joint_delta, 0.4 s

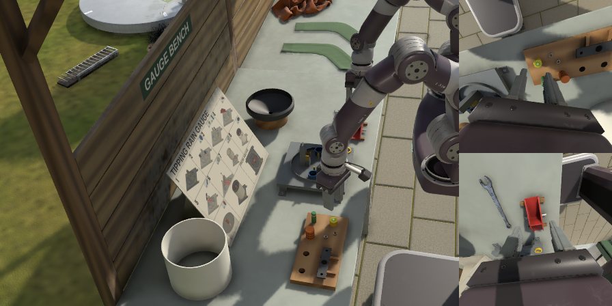R joints 12 -5 52 105 28 34 -126, 337 -187 89, -1 27 -96, -100 0 0, 56. L joints 19 -3 47 103 1 33 -46, 347 286 105, 0 -1 -100, 43 91 -1, 35. Torso joints 715. Base. Camera 173 1443 1274, 29 -71 -64, -95 -29 -11

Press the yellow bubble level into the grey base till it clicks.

R500500500500499500501500 L514520518494490466494500 B500500500
